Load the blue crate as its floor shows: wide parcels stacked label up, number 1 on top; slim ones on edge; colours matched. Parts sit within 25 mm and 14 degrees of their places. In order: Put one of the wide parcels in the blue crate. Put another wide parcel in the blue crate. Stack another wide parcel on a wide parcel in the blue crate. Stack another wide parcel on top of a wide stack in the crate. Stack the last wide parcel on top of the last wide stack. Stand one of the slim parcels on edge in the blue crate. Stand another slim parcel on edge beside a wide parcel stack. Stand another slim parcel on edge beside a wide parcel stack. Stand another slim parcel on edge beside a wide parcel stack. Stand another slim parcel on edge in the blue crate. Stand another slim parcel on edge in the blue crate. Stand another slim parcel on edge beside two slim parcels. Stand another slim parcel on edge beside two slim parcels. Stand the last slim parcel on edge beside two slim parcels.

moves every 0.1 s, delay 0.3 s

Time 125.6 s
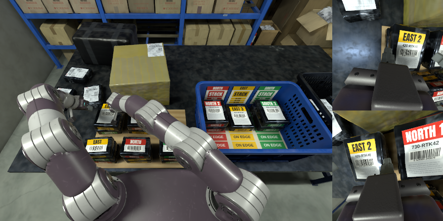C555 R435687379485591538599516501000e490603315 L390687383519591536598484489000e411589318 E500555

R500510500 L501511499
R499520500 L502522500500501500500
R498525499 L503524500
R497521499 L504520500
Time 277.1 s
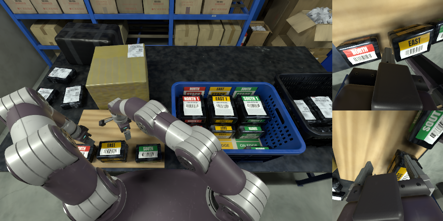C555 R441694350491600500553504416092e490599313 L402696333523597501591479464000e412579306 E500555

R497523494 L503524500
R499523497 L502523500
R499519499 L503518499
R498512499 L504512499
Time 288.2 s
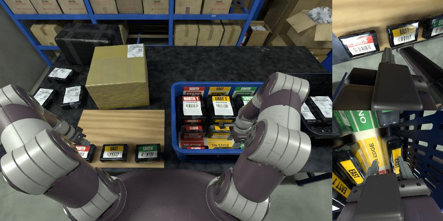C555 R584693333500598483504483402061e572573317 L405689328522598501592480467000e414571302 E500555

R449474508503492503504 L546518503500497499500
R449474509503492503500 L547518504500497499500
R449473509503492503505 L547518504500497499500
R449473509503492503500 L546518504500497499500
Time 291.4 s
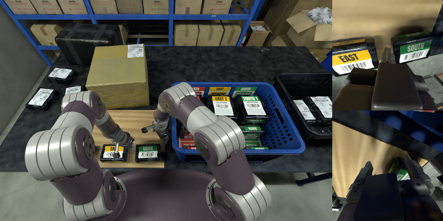C555 R489713349492600499554504416093e509593324 L452715331522598501595479477000e442590314 E500555

R497506499 L505506499
R497501499 L505502499
R498499499
hold
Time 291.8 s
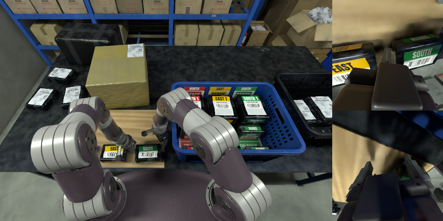C555 R487719349492600500554504416093e508598324 L453721331522598501595479477000e443596315 E500555

hold
R499487500 L502487499
R499474500 L502474499
R499466499 L503467498
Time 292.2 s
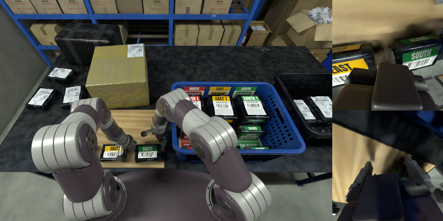C555 R487719349492600500555504416093e508599324 L453721331522598501595479477000e443596315 E500555

R499466497 L504467495
R499470493 L504471491
R499475488 L504476487
R499483488 L503484487
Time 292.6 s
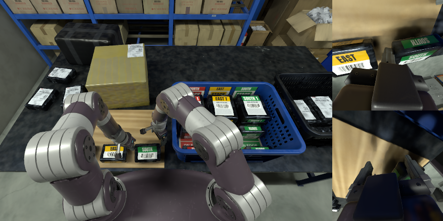C555 R487707348492600500555504417093e509588322 L453709331521598502595480477000e443585312 E500555

R500490490 L503491489
R500495494 L502496493
R500498497
R500499499 L501499497
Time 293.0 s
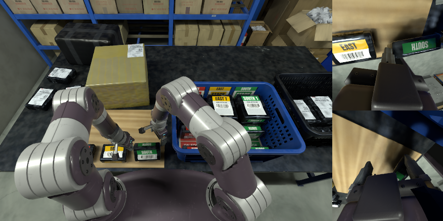C555 R488700344492600500555505417093e509581319 L453702327521598502595480477000e444578308 E500555

R501499499 L500499497
R503499498 L498499497
R506499498 L497499498
hold
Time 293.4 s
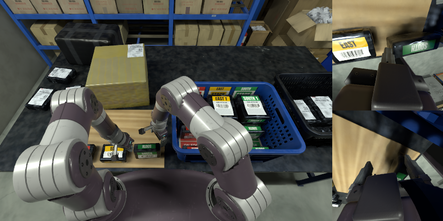C555 R488700343492600500554505416093e509580318 L453702326522598501595479477000e444578307 E500555

L500499499
hold
hold
R503500490500505500500 L494495499
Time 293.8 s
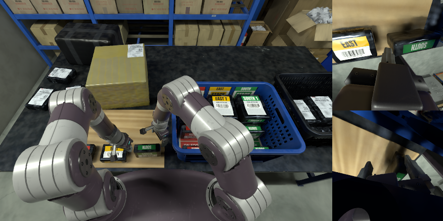C555 R489700343492600500554505416093e510580319 L452702326522598501595479477000e443578308 E500555

R505501481500510499500 L488491498
R505502475500514498500 L484488498
R502502474499516497491 L484488498
R494503480499517497500 L487490499
R486503488499518497492 L490493499
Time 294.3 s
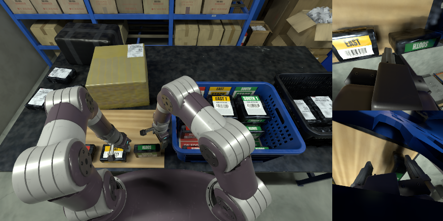C555 R490701338493600501545504411093e509579316 L448700325522597501595479477000e439575307 E500555

R482503492499518497500 L493495498
R482502492500517497496 L494495499
R486501492500513498500 L495495499
R491501494500509499500 L497496498
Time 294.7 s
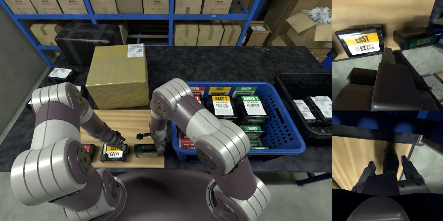C555 R486702331497600500521501402076e502579314 L443696325522597501595479477000e436572306 E500555

R496500497500505500500
hold
L501499500
R501500499500500500472
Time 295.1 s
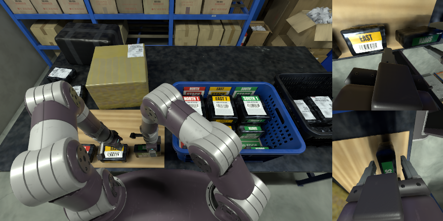C555 R481703329500600500504500400072e498581311 L441695325522597501595479477000e435571306 E500555

hold
hold
hold
hold
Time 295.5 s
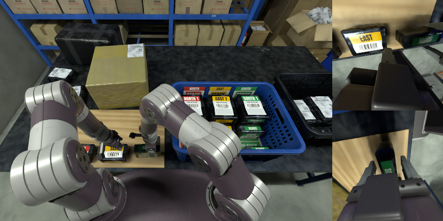C555 R480703328500600500503500400051e498581311 L441694325522597501595479477000e435571306 E500555

R501499500500500500495
hold
hold
hold
R501483500503500501500
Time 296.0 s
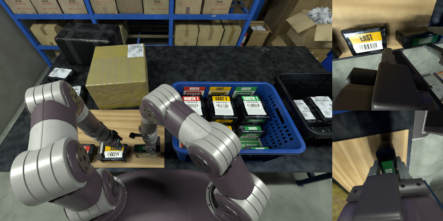C555 R480703329500600500503500400048e498581311 L441694325522597501595479477000e435571306 E500555

R502466501507500501500
R506453502511500500500
R509446502513500499500 L501499498
R511443503512500499500
R513444503509500500500
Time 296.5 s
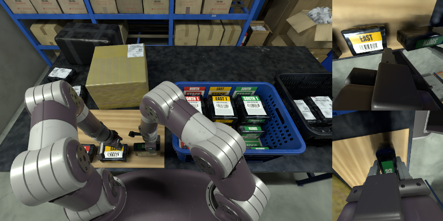C555 R481694329499600507503507400048e502570305 L441695325522597501595479477000e435571305 E500555

R514444502e531463474
R514445500e532466477
R514445500499501499500
R516445500498501499500
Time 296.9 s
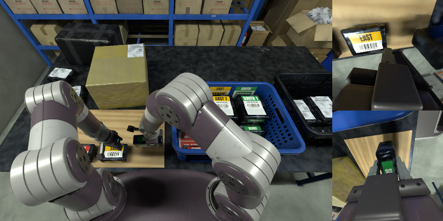C555 R485671331499597522504522403048e514553293 L441695325522597501595479477000e435571306 E500555

R523449499495500500500
R533456500493500500500
R544471500491501500500
R552485500489501500500
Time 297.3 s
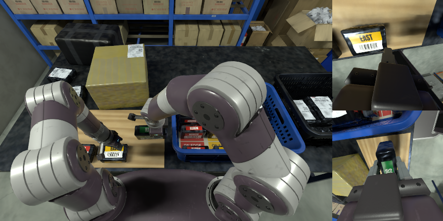C555 R492648331500598520503520402048e528541284 L441695325522597501595479477000e435572306 E500555

R556495501490501500500
R557500501492501500500
R556504501
R556506502498500499500
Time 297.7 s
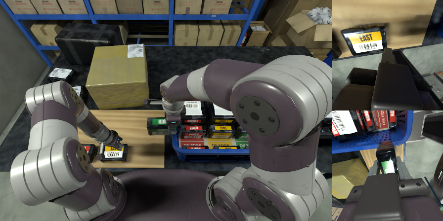C555 R511638332499600507503507400048e538537281 L441695325522597501595479477000e435572306 E500555

R556510502499500499500
R555514502
R553517503
R552520503500501499500
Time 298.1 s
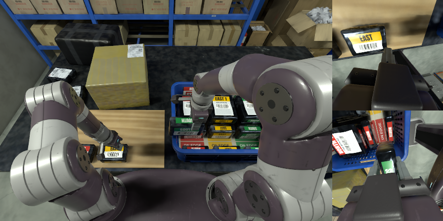C555 R534640333499600501502501400048e545537283 L441695325522597501595479477000e435572306 E500555

R552522503
R552523503501500499500
R552523503503500499500
R551522503504500500500
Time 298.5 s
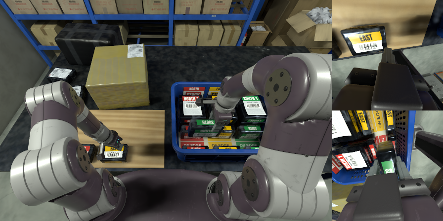C555 R557648335499600500501500400048e552540290 L441695325522597501595479477000e435572306 E500555

R551522504506500500500
R551522505509501499500
R551523505510501499500
R551523505511501499500
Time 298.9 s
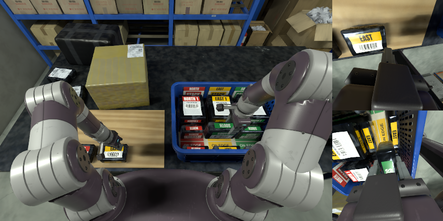C555 R578658337499600504501504400048e564546297 L440695325522597501595479477000e434572306 E500555

R550525504509500499500
R549527503506500499500
R546530502500500500500
R545533501494501500500
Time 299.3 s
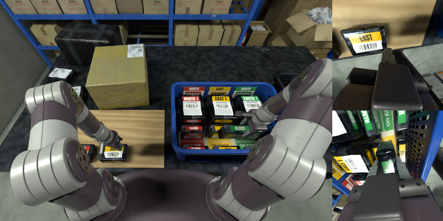C555 R600669340499598519500519402048e579556299 L440695325522598501595479477000e434571306 E500555

R543535500488501500500
R541535498486501499500
R533529498489500498500
R523520498494500499500
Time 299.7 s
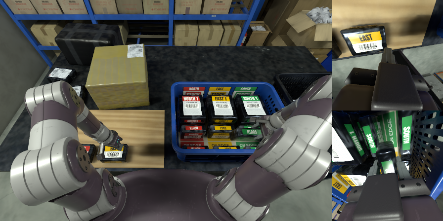C555 R620682341499599515499515401048e593571306 L440695325522598501595479477000e434572306 E500555

R511509499497500499500
R503502499
hold
hold
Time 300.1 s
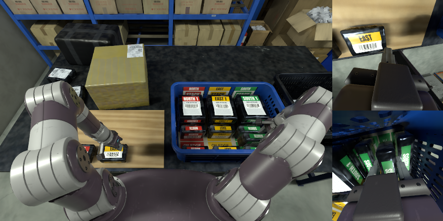C555 R632694340499600500499500400048e599583310 L440695325522598501595479477000e434571305 E500555

hold
hold
R499498499
R498497499
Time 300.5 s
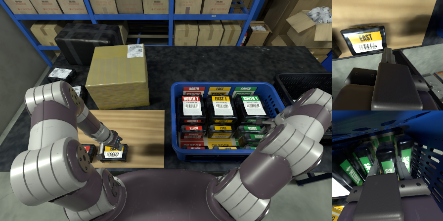C555 R632694340500600500499500400048e599584310 L440695325522598501595479477000e434571306 E500555

hold
hold
hold
R502506503500500501500
R504513505
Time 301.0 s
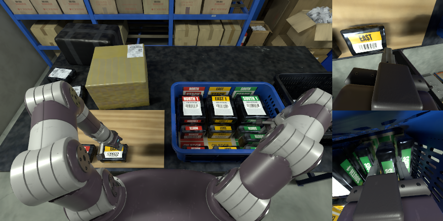C555 R632694340500600500499500400048e599583310 L440695325522598501595479477000e434571306 E500555

R503517504
R501515501
R499513499
R499510498
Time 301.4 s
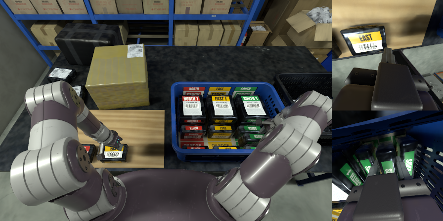C555 R634699342499600500499500400048e601589312 L440695325522598501595479477000e434571306 E500555

R499506498
R499503499501500500510
R499503499500500500504
R499502499
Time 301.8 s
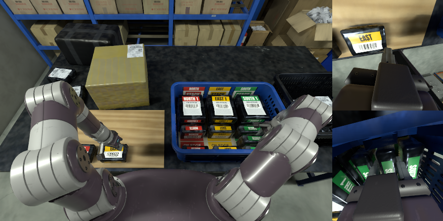C555 R634704342499600500499500400048e602593312 L440695325522598501595479477000e434571306 E500555

hold
hold
hold
hold
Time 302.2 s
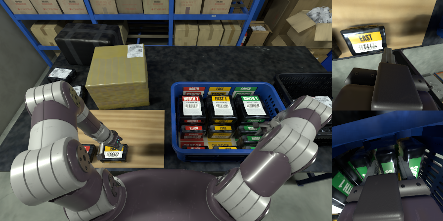C555 R634705342499600500499500400058e601593312 L440695325522598501595479477000e434572306 E500555

hold
hold
R500486499 L487503502500502500500
R498473499 L474507505500504500500
R491465500 L463510508501506500500
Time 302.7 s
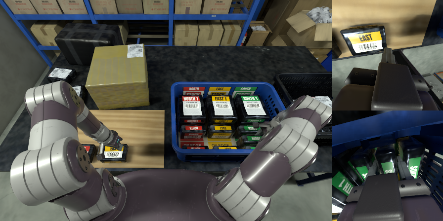C555 R634705342499600500499500400052e602593312 L440695325522598501595479477000e434571306 E500555

R480465500500499500503 L456512509501507500500
R466472501500497501500 L453513510501507500500
R453480501500496501503 L453514510501507501500
R447485501500496501500 L455513510501507501500
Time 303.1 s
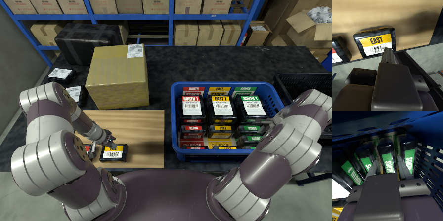C555 R630692342500600500500500400055e598582311 L427699329523597500593478469000e424577308 E500555

R445486501500496501500 L458512509501507501500
R446486501500496502500 L466509507501505501500
R446486501500496502505 L476506505501504501500
R446486501500496502500 L488503502
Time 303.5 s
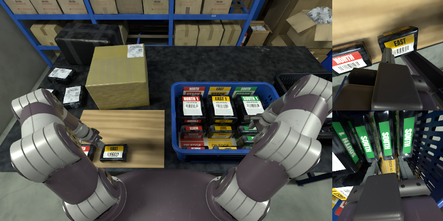C555 R609685343499600501505501400058e586570312 L408705333523597499589478459000e413585310 E500555

R446486501500496501500 L496501500
R447485501500496501500
R447486501500496502505
R446486501500496502500
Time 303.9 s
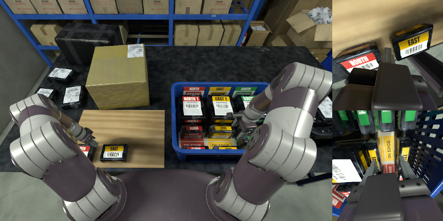C555 R587679344498600501511501401063e572562312 L402707335523597499587479456000e410589310 E500555

R446486501500496502500
R446486501500496502500
R446486501500496502505
R446486501500496502500
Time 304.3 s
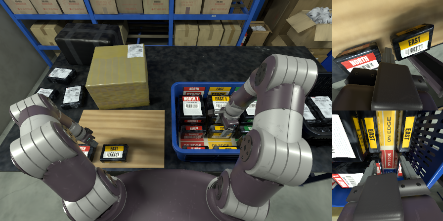C555 R564673345497600501517501401068e558556310 L402707335522597499587479456000e410589310 E500555

R447486501500496502500
R447486501500496501500
R447486502500496501505
R446487502501496502500
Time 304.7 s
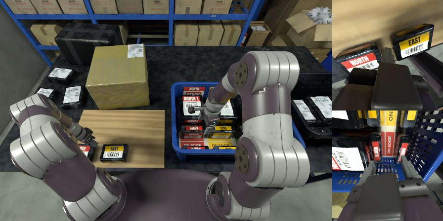C555 R541667346496600501523501403073e545552308 L402707335522597499587479456000e410589310 E500555

R446488502501496502503
R446491501500495502500
R445495502500495502500
R446503502500496502500
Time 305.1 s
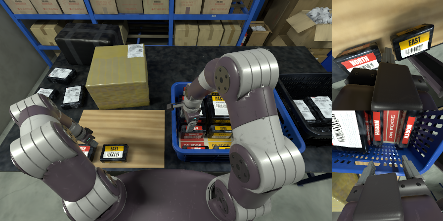C555 R518662346496600501528502404081e534550305 L402707335522597499587479456000e410589310 E500555

R448513501500496502504
R451523501500496502500
R455530501501497502500
R457533501501497502500
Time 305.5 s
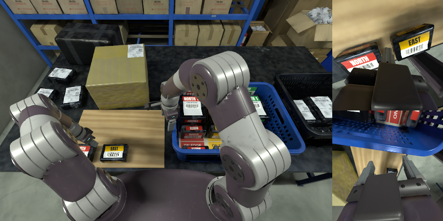C555 R495663347494600501534502406085e522555307 L402707335522597499587479456000e410589310 E500555

R457534501501497502504
R457535500500497501500
R457535500500497501500
R457535501501496502500
